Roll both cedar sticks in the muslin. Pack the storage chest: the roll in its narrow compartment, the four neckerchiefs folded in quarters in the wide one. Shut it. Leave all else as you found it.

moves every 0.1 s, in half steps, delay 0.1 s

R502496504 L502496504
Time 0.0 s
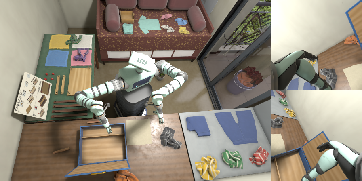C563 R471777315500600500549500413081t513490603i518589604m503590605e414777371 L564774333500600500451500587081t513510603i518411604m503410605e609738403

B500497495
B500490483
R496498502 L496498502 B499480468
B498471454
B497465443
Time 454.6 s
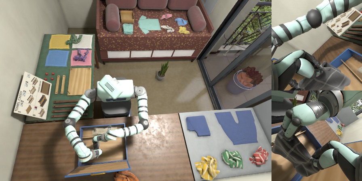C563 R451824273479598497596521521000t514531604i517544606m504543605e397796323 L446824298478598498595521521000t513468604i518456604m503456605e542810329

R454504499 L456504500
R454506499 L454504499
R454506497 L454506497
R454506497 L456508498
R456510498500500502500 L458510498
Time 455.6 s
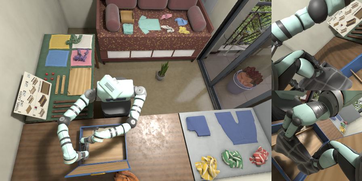C563 R424832270476597497595525521000t514531604i517544606m504543605e384801329 L419833295474597498594525521000t513468604i518456604m503456605e515814333

R462524500500500508500 L464524500498500506500e463508514
R470526498500500506500 L468526500498500506500e469504514
R476530499 L476530501498500506500e475506511
R486536501 L488536501e486510507
R498540504500500502500 L500540504e496514502
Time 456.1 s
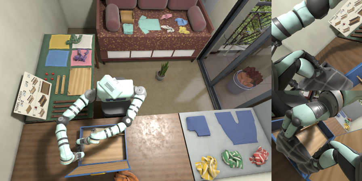C563 R415841269471596496594529520000t514531604i517544606m504543605e381805330 L410841294470595497593530520000t513468604i518456604m503456605e508815336

R510540505 L510540505e510514497
R518540505e504518494 L520540505e521514491
R526538503 L528536506e529518490
R530534506 L532534508e531522490
R532534508 L532536508e533524490
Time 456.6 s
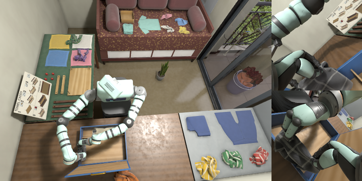C563 R418852269470595496593530521000t514531604i517544606m504543605e380809330 L413852294470595497593530520000t513468604i518456604m503456605e513818334

R532534506 L532534506e531524492
R532534506 L534534506
R534532506 L536532508
R538530506 L538530508
R536530506 L538530506
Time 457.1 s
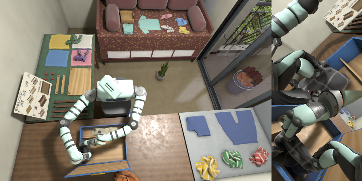C563 R426863270470595496593530521000t514531604i517544606m504543605e383814328 L422863295469595497593531520000t513468604i518456604m503456605e523823331

R536530506 L536530506
R536530506 L536530508
R538530508 L538530508
R536530508 L538530506
R536528506 L538530506
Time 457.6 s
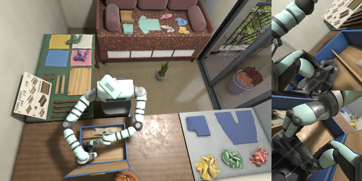C563 R436872271470595497593530521000t514531604i517544606m504543605e387820325 L432872296469595497593531520000t513468604i518456604m503456605e534829330

R538528506 L538530508
R538528506 L538528508
R540528506 L540526508
R540526506 L540526506e532516506
R538526506 L538526506
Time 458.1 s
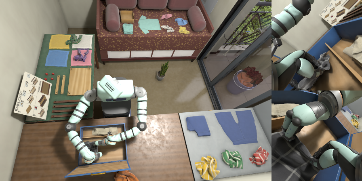C563 R446881272470595497593530521000t514531604i517544606m504543605e393825323 L442881297469595497593531520000t513468604i518456604m503456605e543835331

R532522506 L534522508
R526516505 L526516505
R518510505 L518510505
R512504505 L512506505
R506500504 L506500504
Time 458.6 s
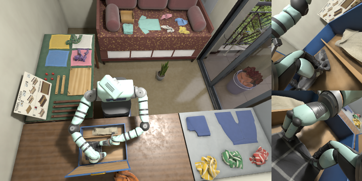C563 R454887273470595496593530521000t514531604i517544606m504543605e398829321 L450887298470595497593530520000t513468604i518456604m503456605e550838333

hold
hold
hold
R504502502 L504502504
R506506502 L506506504
R508508502 L508506502
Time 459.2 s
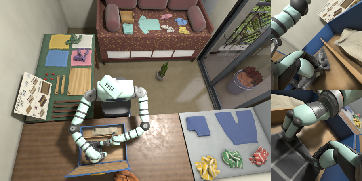C563 R455889273470595496593530521000t514531604i517544606m504543605e399830321 L451889298470595497593530520000t513468604i518456604m503456605e551839333

R506506502 L508506502
R504502502
hold
hold
hold
R502496502i500488495 L502496504
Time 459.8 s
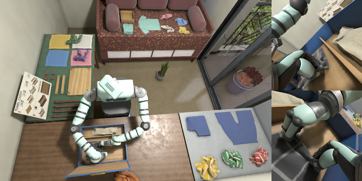C563 R456890273470595496593530521000t514531604i517544606m504543605e400831321 L452890298470595497593530520000t513468604i518456604m503456605e551840334

R506498502t499508497i500495497m499502499 L506496504t500493497i499501499m500499499
R508498504t498496499i500509500m499511500 L508496504t500505500i499491501m500490500
R510496505t498488500i499515500m500512500 L510496505t499513501i499485501m500485500
R510496503t498486501i499516500m500513501 L510498503t500515501i500485501m500486500
R510496503t499490501i500510500 L510496503t500510501i500492501m500492501
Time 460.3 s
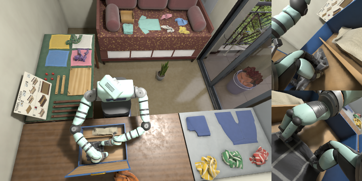C563 R458890273470595496593530521016t513525604i518554606m504554605e400831321 L453890298470595497593530520018t513475604i518445605m503445605e553840334

R512490505i500503500 L512490505t500504500i500497500
R514482505t500499500 L516482507
R516466507e510480495 L522466507
R514450507e508470494 L528450508
R510440507 L532442510
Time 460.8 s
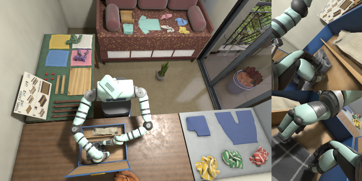C563 R461885274470595496593530521029t512519604i518560606m503560605e402828320 L458885299470595497593530520029t513481604i518440605m503439606e557838334

R506438506 L531440512
R502438506 L530438510
R500438506 L530438510502498500500
R495438512500506494500 L532440510500492500500
R487440517499514490500 L535444512498486500500e538448510
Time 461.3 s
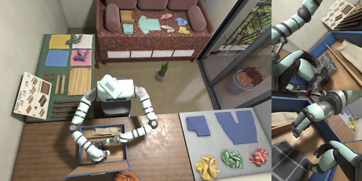C563 R462869275471596496594529520029t512519604i518560606m503560605e401819319 L466869301469595496593531522029t513481604i518440605m503439606e567827335

R481440519499518486500 L537444516498482502500e541444514
R477438521501520484500 L539444516498478502500e541452520
R477440521501520482500 L539446514498478500500
R477440521499520482500 L539446514498478500500
R477442521501520484500 L537448516498476502500
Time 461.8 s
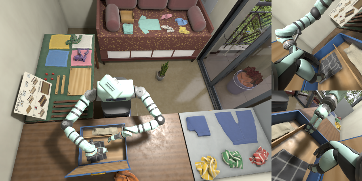C563 R457853280485599499599515502029t512519604i518560606m503560605e387812325 L477854304470595488586532539029t513481604i518440605m503439606e579813340

R477444521501520484500 L537448514498476502500
R481452519501518486500 L533456512498482502500
R485462515501514488500 L526464509500486500500
R489472509500510492500 L518474507500490500500
R494480506500506496500 L512482505500494500500
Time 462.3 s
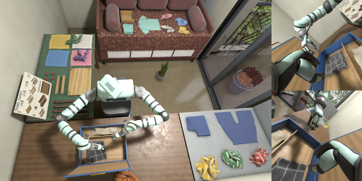C563 R451840285499600500599501485029t512519604i518560606m503560605e375807334 L486842306472594481577534554029t513481604i518440605m503439606e588805347

R498488504 L506490504500496500500
R500494504500500498500
hold
L500498502
L504498500
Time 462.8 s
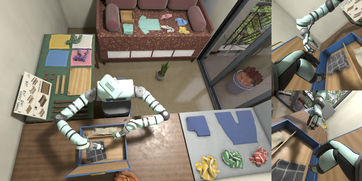C563 R451838285500600500599500484029t512519604i518560606m503560605e374807335 L487841306472594480576534555029t513481604i518440605m503439606e588805348

R502498502 L516498497498498500500
R502498502 L533496490498494502500
L553496481498490504500
L570496474498488504500
L576494472498486502500
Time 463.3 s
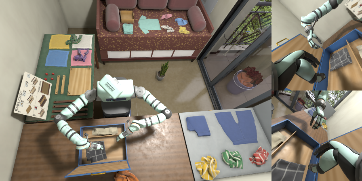C563 R451839285500600500599500484029t512519604i518560606m503560605e374807335 L496841303472593477572536559029t513481604i518440605m503439606e593805352

L574494472496486502500
L574496472496486504500
L572498470498486504500
L564500463498486502500
L554508457496486502500
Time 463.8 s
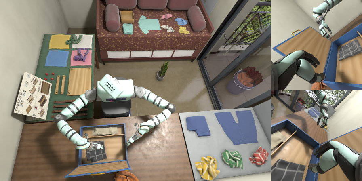C563 R451839285500600500599500484029t512519604i518560606m503560605e374807335 L518841292472592471562540567029t513481604i518440605m503439606e603805365

L543516446496486502500
L535520440496484502500
L530522436494484504500
L528526433494484504500
L526526433494484502500e480528467
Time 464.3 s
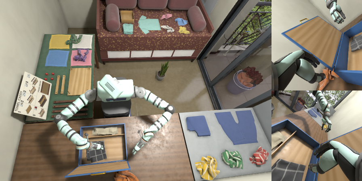C563 R451839285500600500599500484029t512519604i518560606m503560605e374807334 L527846277474590464552544573029t513481604i518440605m503439606e602810363

Re504498496 L526524433494484502500
L526522433494484502500
L526524435494484502500
L521520445496486502500
L516514457496488502500
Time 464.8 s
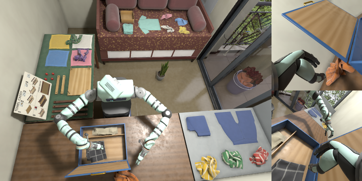C563 R451839285500600500599500484029t512519604i518560606m503560605e374807335 L535854258478588457540548578029t513481604i518440605m503439606e597817355

L512508471496492502500
L507504482498494502500
L502502494
hold
hold
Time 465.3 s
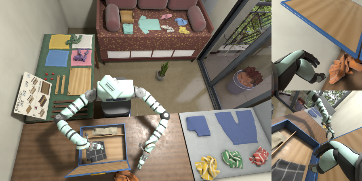C563 R451839285500600500599500484029t512519604i518560606m503560605e374807335 L538856251479587455535550579029t513481604i518440605m503439606e594821352

hold
hold
L498496502
hold
L498496504
L498496504
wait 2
L496504498500502498500t500506500i500494500m500494499
L490514491500504498500t500507500i500493500
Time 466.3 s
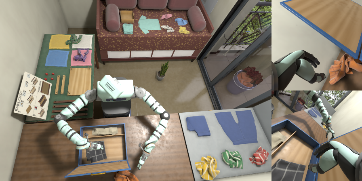C563 R451839285500600500599500484029t512519604i518560606m503560605e374807335 L537856251479587455535550579030t513482604i518440605m503439606e594821352

L485526487502504500500m500495500
L481534483504506500500i500498500
L481536481504508498500
L483536481502508498500
L483534481502506498500
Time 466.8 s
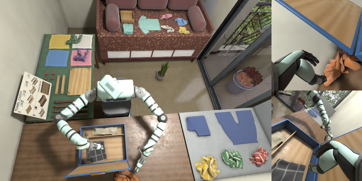C563 R451839285500600500599500484029t512519604i518560606m503560605e374807335 L533866246477588459541547578042t513488604i518433605m503433605e587821346

L483532479502504496500
L481534481502506496500
L481536483502508498500
L483538483
L485538483500504500500
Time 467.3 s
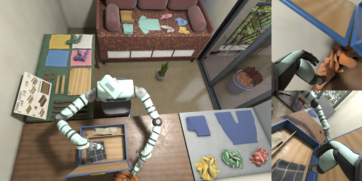C563 R451839285500600500599500484029t512519604i518560606m503560605e374807335 L527878239477590462547544576042t513488604i518433605m503433605e575833340

L487538485
L489538487
L491532489
L492524494
L494516496
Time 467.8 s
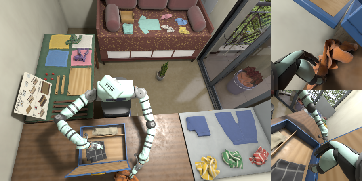C563 R451839285500600500599500484029t512519604i518560606m503560605e374807335 L525887235476590463548544576042t513488604i518433605m503433605e564842338

L496508500
L498502502
L500496504
hold
L502494506
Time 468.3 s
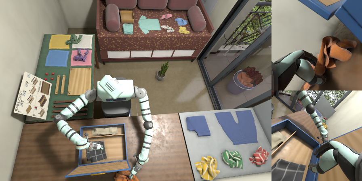C563 R451839285500600500599500484029t512519604i518560606m503560605e374807335 L524890234476590463548544576042t513488604i518433605m503433605e559844337

Lt500496500i500503500m500503500
Lt500494500i500505500m500505500
Lm500505500
Lt500496500i500505500m500505500
Lt500496500i500504500m500505500
Li500504500m500505500
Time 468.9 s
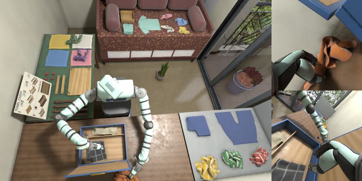C563 R451839285500600500599500484029t512519604i518560606m503560605e374807335 L524890234476590463548544576030t513482604i518439605m503440605e559844337

Lt500496500i500504500m500505500
Lt500496500i500504500m500505500
Lt500496500i500504500m500505500
Lt500496500i500504500m500505500
Lt500496500i500505500m500506500
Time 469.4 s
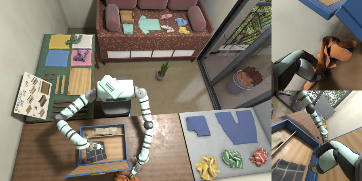C563 R451839285500600500599500484029t512519604i518560606m503560605e374807335 L524890234476590463548544576018t513477604i518445605m503447605e559844337

Lt500496500i500505500m500506500
Lt500496500i500505500m500506500
Lt500496500i500505500m500506500
Lt500496500i500505500m500506500
Lt499496500i500505500m500506499
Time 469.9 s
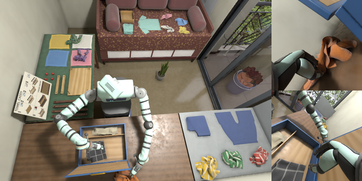C563 R451839285500600500599500484029t512519604i518560606m503560605e374807335 L524890234476590463548544576006t513472604i518452605m503455606e559844337

Lt499495500i500505500m500505499
Lt500495500i500506499
Lt500493499i500507498
Li500505498m501504498
Lt501487496i499509497m501507497
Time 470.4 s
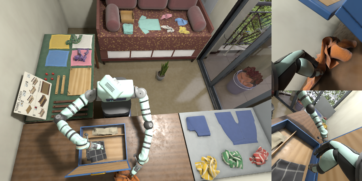C563 R451839285500600500599500484029t512519604i518560606m503560605e374807335 L524890234476590463548544576000t513470606i518456606m503459606e559844337

Lt502481493i498512495m501509496
Lt502479491i498513494m501509495
Lt502479492i499513494
hold
hold
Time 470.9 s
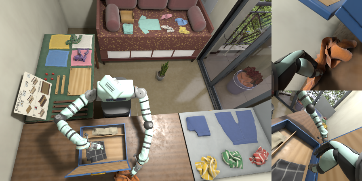C563 R451839285500600500599500484029t512519604i518560606m503560605e374807335 L524890234476590463548544576000t511470605i514458605m502459607e559844337

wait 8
L502494508
hold
hold
hold
R502496504502506498500t500495500i500506500m500505500 L515488513502500498500
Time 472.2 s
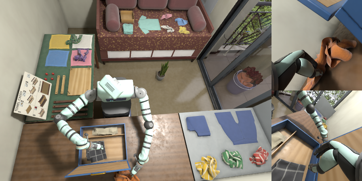C563 R451839285500600500599500484029t512519604i518560606m503560605e374807335 L524890234476590463548544576000t511470605i514458605m502459607e560844337

R504496504504512494500t500494500m500506500 L533480522
R506494506506518492500 L550474531502500498500
R508494508509522490500 L564470538504500498500e569476524
R507494510509524488500 L572468540506500498500e567472526
R505494510509524486500 L570468540506502496500e558476529
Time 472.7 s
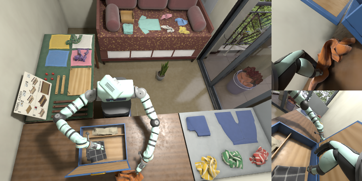C563 R453838286507600505595495469040t512513604i518566606m503566605e372806336 L537885240478591465548541577000t511470605i514458605m502459607e574840341

R506494508509524486500 L566466540e552478531
R506494508509526488500 L562460539504500498500e548474531
R507496510511526489500 L550450541506500498500
R509496511511524487500 L536442542506500496500
R509494513509524486500 L524436543506498496500
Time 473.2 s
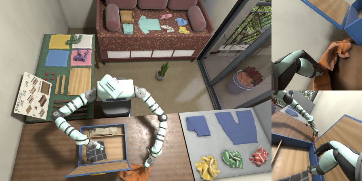C563 R455837289521597511583488446040t512513604i518566606m503566605e369805340 L553874251481593469549536579000t511470605i514458605m502459607e591831351

R509494515509524488500 L518432545506498498500
R509494515509524488500 L516426545506498498500
R509496515509524488500 L514426545506498496500
R509496513509526488500 L514428545506500496500
R509494513509526486500 L510428545506500498500
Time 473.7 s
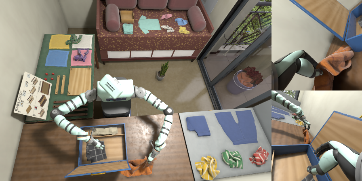C563 R458837292535593512567485427040t512513604i518566606m503566605e366804344 L558856263485595473549531582000t511470605i514458605m502459607e601816361

R509496513509524488500 L502426542506498498500
R507496512509522488500 L494424538506498498500e507452522
R507496510509522488500 L482422535504498498500
R505496510509522488500 L472422533504498498500
R505496510509522488500 L468424532502496498500
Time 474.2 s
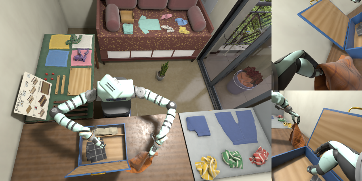C563 R461836294548587511546485413040t512513604i518566606m503566605e364802346 L557837273487596477547526584000t511470605i514458605m502459607e605803369

R506498508509522490500 L468424532502496498500
R507496510509522490500 L466424532504498500500
R507496510509522490500 L466424532504498500500
R508496508509522488500 L468424532502496498500
R507496510509522488500 L468424532502496498500
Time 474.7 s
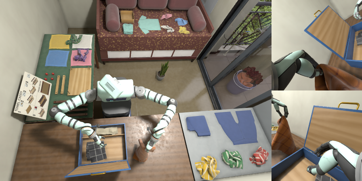C563 R463836296558581507525490404040t512513604i518566606m503566605e364802347 L548816281489597479545524586000t511470605i514458605m502459607e604794371

R507496510507522490500 L468424532
R507498510507522490500e504498492 L468424532502498500500
R507498510509522488500 L468424532502496500500
R505496510509522488500 L470426530502496498500
R506496508506518492500 L475436527502496498500e478466493
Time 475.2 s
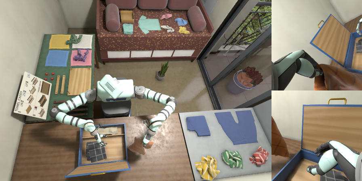C563 R466835298567574499504496400040t512513604i518566606m503566605e364802346 L540796290491598480542522588000t511470605i514458605m502459607e600785371

R506496508504514494500 L479450521e482470497
R504496506504510494500 L485464515e488484495
R504498504504506496500 L491476512
R502498504 L496486508
R500496504500502500500
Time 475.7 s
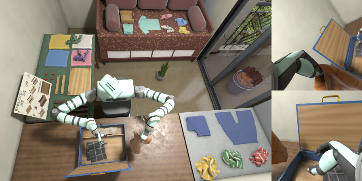C563 R467835299570571495493500400040t512513604i518566606m503566605e366802344 L535786294492598481540521589000t511470605i514458605m502459607e596779370

R500496502
hold
R500498502
hold
L500498500
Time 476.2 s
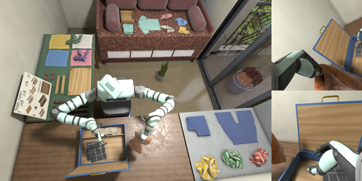C563 R467835299570571495492500400040t512513604i518566606m503566605e366802344 L535786294492598481541521589000t511470605i514458605m502459607e596779370

R498498502 L500500498
hold
hold
hold
B500501500
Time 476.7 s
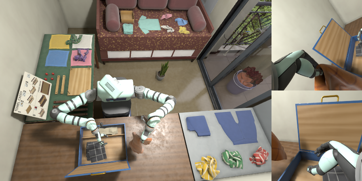C563 R467835299570571495492500400040t512513604i518566606m503566605e366802344 L535786293492598481541521589000t511470605i514458605m502459607e596779370

B500507500
B499517500
B498529499
B498539499
B497548500
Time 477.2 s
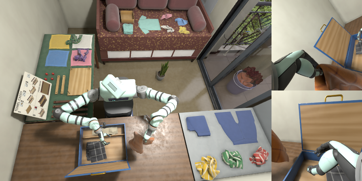C563 R475835301571570495492500400040t512513604i518566606m503566605e373802346 L543786295492598481541521589000t511470605i514458605m502459607e603779371

B497556500
B497561499
B496563499
B496564499
B497562499
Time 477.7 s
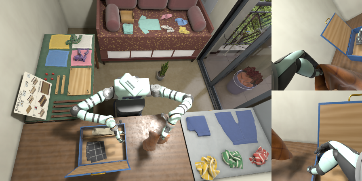C563 R507835306570571494492500400040t512513604i518566606m503566605e403802351 L576786300492598481541521589000t511470605i514458605m502459607e634779376

B497559500
B497553500
B497545499
B498535500
B498525500
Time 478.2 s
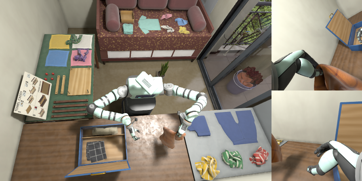C563 R538835311570571494492500400040t512513604i518566606m503566605e437802357 L607786305491598481541521589000t511470605i514458605m502459607e667779381

R492498502 B499513500
hold
hold
hold
hold
